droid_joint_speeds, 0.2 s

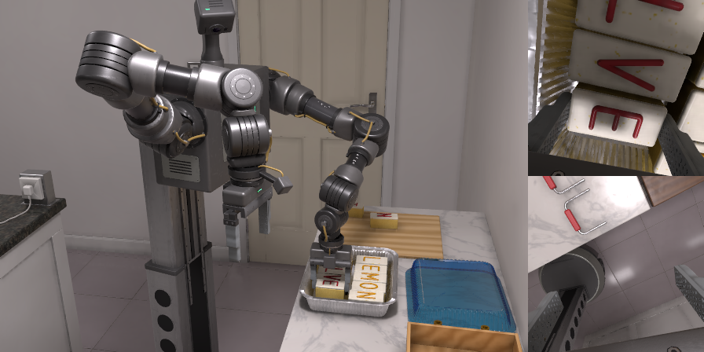R joints -21 128 20 114 -69 29 133, 412 -481 419, 0 0 -100, 0 -100 0, 110. L joints 76 -3 -116 93 -65 -15 110, 393 4 49, -1 0 -100, 97 25 -1, 81. Torso joints 912. Base. Camera 910 -1368 932, -43 83 -35, 89 45 -3

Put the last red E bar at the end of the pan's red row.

[-0.01, 0.00, 0.00, -0.01, 0.00, 0.00, 0.00, 0.00, -0.06, 0.01, -0.03, -0.07, 0.04, -0.04, -0.07, 0.27, 0.000, 0.000, 0.000, 0.00]
